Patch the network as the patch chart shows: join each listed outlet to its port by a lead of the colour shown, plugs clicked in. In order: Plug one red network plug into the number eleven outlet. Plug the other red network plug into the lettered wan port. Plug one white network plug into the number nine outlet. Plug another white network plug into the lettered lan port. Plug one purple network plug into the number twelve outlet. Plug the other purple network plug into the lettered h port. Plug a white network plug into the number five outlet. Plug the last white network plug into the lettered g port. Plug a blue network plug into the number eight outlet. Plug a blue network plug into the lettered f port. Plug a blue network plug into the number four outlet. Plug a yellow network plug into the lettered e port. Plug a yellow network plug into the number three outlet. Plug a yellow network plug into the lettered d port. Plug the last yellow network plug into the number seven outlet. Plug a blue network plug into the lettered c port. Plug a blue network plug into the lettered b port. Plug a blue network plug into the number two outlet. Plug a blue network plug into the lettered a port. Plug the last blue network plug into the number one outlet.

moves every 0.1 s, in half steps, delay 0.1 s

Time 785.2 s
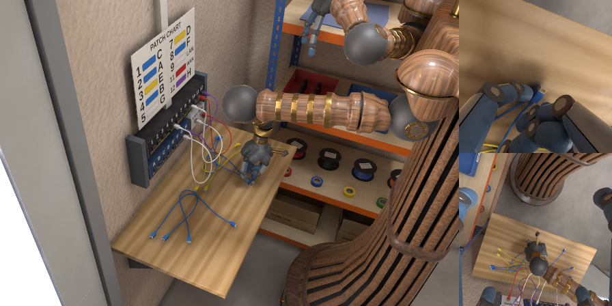C541 R595664586513597479429495430195t500390679i609500679m500609679r391500679e595621500 L537804559488598487564498424000t500479650i518499679m500525604r479500681e517667493

hold
Lt500495491
Lt500495492
Lt500495492
L502500500500500498500t500495493
L500500500495498494500t500495494
L498500502493496489500
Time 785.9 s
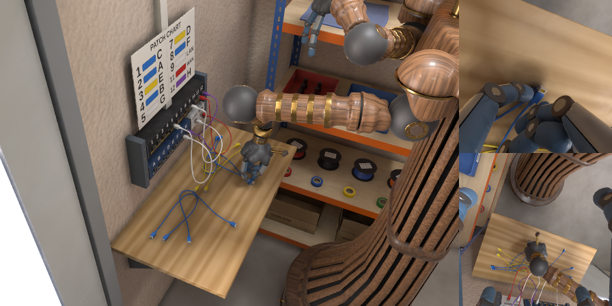C541 R595664586513597479429495430195t500390679i609500679m500609679r391500679e595621500 L537804559490599487565496424000t500479647i517500679m500524604r482500679e517668493

L498502504488492483500t500495495
L496504502486490477500t500495496
L496504504486492475500t500495495
L494504505484492475500t500495492
L496504504484490475500t500495492
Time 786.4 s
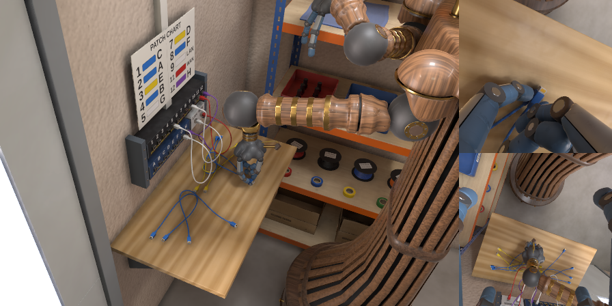C541 R594664586513597480429495430195t500390679i609500679m500609679r391500679e595621500 L536805559510596475567475430000t500479648i517500679m500524605r482500679e518673495

L496504504486490475500t500495492
L496504502486492475500
L496504502484492475500
L496504502484490475500t500495494
L496504502484492477500t500495495
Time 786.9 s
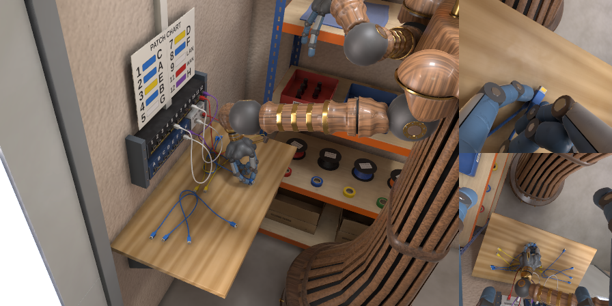C541 R595664586513597480429495430195t500390679i609500679m500609679r391500679e595621500 L535806560536586463563449442000t500479646i517500679m500524604r482500679e523684500

L498504502486494481500t500495496
L500504502491494487500t500495496
hold
L502500500498500498500t500495492
hold
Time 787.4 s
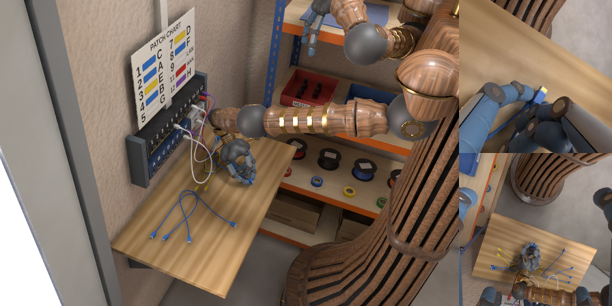C541 R595664586513597479429495430195t500390679i609500679m500609679r391500679e595621500 L535806560549577458558436450000t500479649i517500679m500524605r482500679e529693508

L502498500t500495492
Lt500495493
hold
Lt500495494
L502498498t500495495
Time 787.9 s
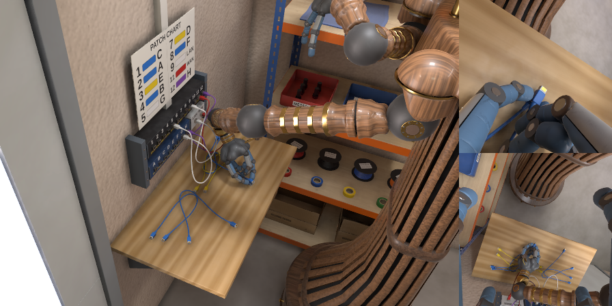C541 R595664586513597479429495430195t500390679i609500679m500609679r391500679e595621500 L535806560549576458558435450000t500479646i517500679m500524604r482500679e529693509

Lt500495496
Lt500495496
hold
Lt500495492
Li492500499r508500499
Lt500495492
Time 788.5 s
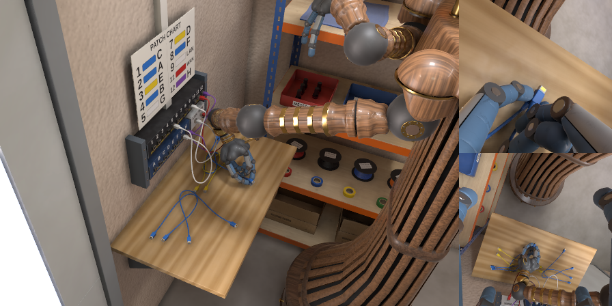C541 R595664586513597479429495430195t500390679i609500679m500609679r391500679e595621500 L534806560549576458558435450000t500479647i517500679m500524605r482500679e529693508

Lt500495493i492500499r508500499
Li492500499r508500499
L502500500t500495494
Lt500495495i491500498r509499498
Lt500495496i487499494r514498494
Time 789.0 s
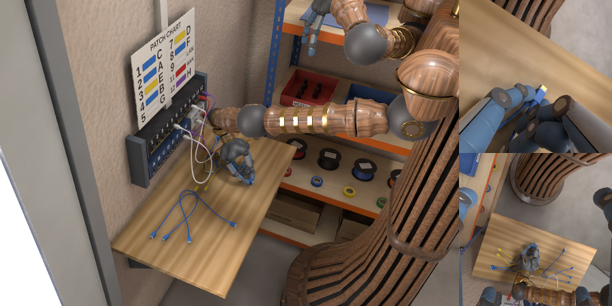C541 R595664586513597479429495430195t500390679i609500679m500609679r391500679e595621500 L534806560549576458558435450000t500479647i514501682m500524604r486501682e529693508

Li485498492r516498492
Li486498492
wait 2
L504498500
L504492500
L506482497
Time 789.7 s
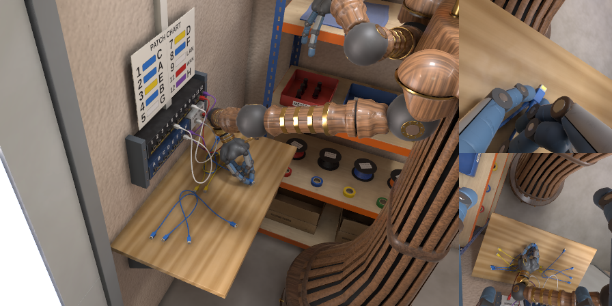C541 R595664586513597479429495430195t500390679i609500679m500609679r391500679e595621500 L534806560549576458558435450000t500479648i514500682m500524605r486500682e529693508

L504472498
L504466500
L504466500
L502472500
L502480500
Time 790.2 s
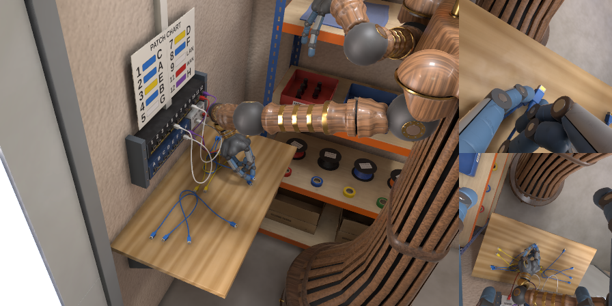C541 R595664586513597479429495430195t500390679i609500679m500609679r391500679e595621500 L535800559549577458558436450000t500479649i514499682m500524605r486499682e526688505

L502488500
hold
hold
hold
L508490497500498500500
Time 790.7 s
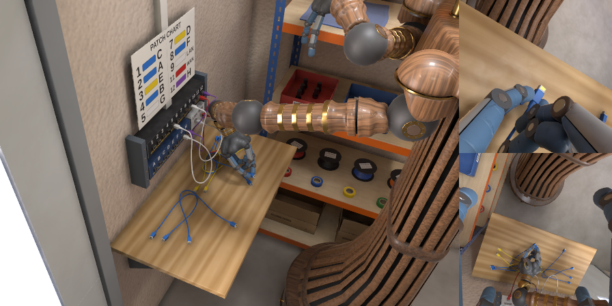C541 R595664586513597479429495430195t500390679i609500679m500609679r391500679e595621500 L535797559549576458558435450000t500479649i514499682m500524605r486499682e525686504

L512482495500494500500
L515472489500490500500
L521464484500486500500
L524454482500482500500
L526450480500478500500
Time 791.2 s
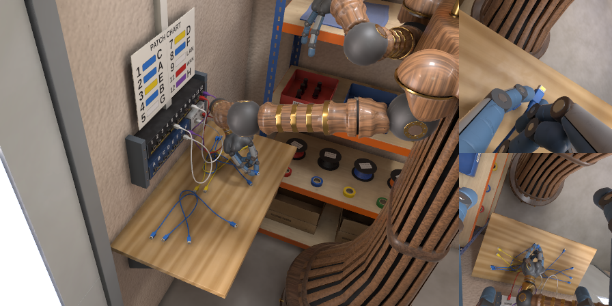C541 R595664586513597479429495430195t500390679i609500679m500609679r391500679e595621500 L539790557552577463563436456000t500479648i514499682m500524605r486499682e521682497

L522454482502474500500
L519460484504472502500
L511470487506470503500e486476431
L503478488508468503500
L499484490510468503500
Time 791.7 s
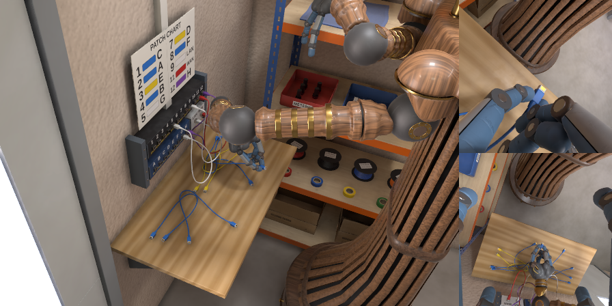C541 R595664586513597479429495430195t500390679i609500679m500609679r391500679e595621500 L543779553557580480574439471000t500479649i514499682m500524605r486499682e516674478

L497486492510466505500
L497488492509466507500
L497488492509466507500
L499488492509466509500
L499488492509466509500
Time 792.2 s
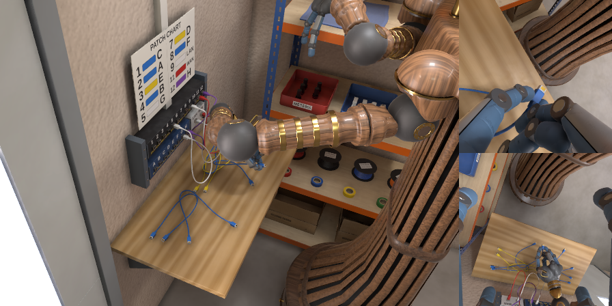C541 R595664586513597479429495430195t500390679i609500679m500609679r391500679e594621500 L542776551554584506584446491000t500479648i514499682m500524605r486499682e515670457

L499488494509466509500
L497488494507466511500
L499488494505466512500e506466455
L501488494505466512500e506462459
L499488494505466512500e505454467
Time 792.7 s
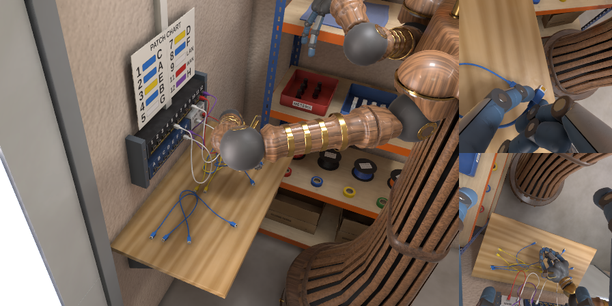C541 R595664586513597479429495430195t500390679i609500679m500609679r391500679e594621500 L540774550540588527588455517000t500479649i514499682m500524605r486499682e517662441

L499488494503466512500e504452480
L500488496503466510500
L498488498503464508500
L498488500501464506500
L498484500500464504500
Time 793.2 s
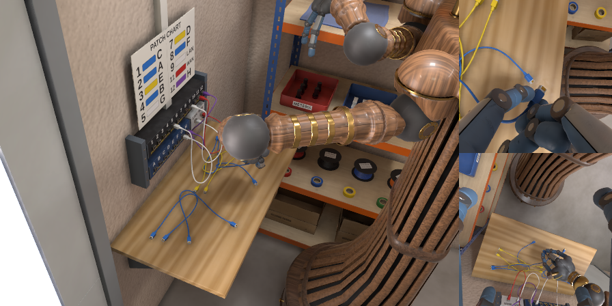C541 R595664586513597479429495430195t500390679i609500679m500609679r391500679e594621500 L538771549520590540581462545000t500479648i514499682m500524605r486499682e518649436

L496484502500464502500
L494486503500464500500
L496486502500462500500
L496486502500462500500
L496484504500464502500
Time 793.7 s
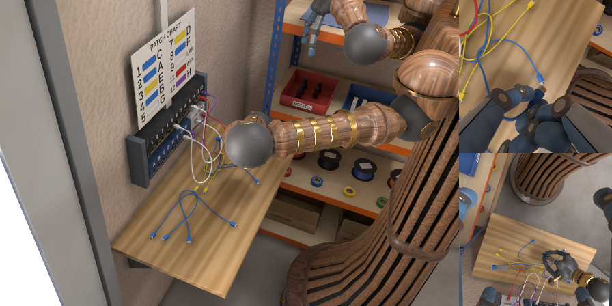C541 R595664586513597479429495430195t500390679i609500679m500609679r391500679e594621500 L536767549505590544561463570000t500479649i514499682m500524605r486499682e519650430

L497484506498464502500
L494486505498462500500
L496486504500464500500
L496486504500464502500
L496484504500464502500
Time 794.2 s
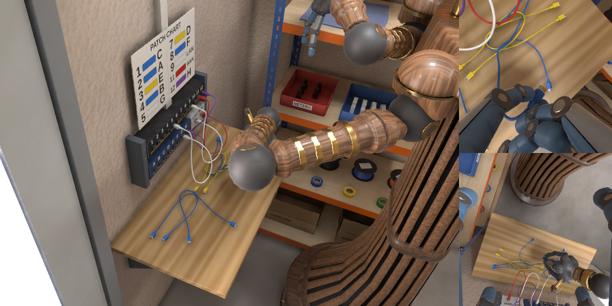C541 R595664586513597479429495430195t500390679i609500679m500609679r391500679e594621500 L534763550491590543536463585000t500479648i514499682m500524605r486499682e522663425

L495484507500464500500e501532506
L495482508502464500500e499526510
L495476510504464498500e501528512
L493472511504464498500
L493470511506464497500
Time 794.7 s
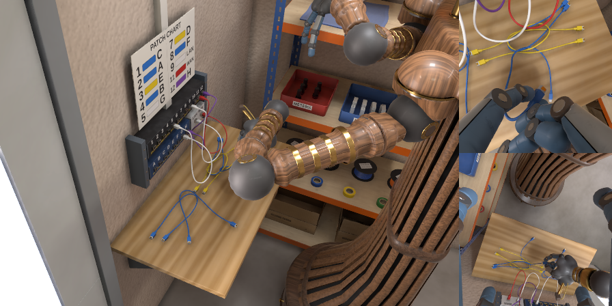C541 R595664586513597480429495430195t500390679i609500679m500609679r391500679e594621500 L531758551478589539504461592000t500479649i514499682m500524605r486499682e523672426

L493466513508466495500
L493466513510466495500
L491464513510466495500
L491464515510466497500
L491464515510466497500
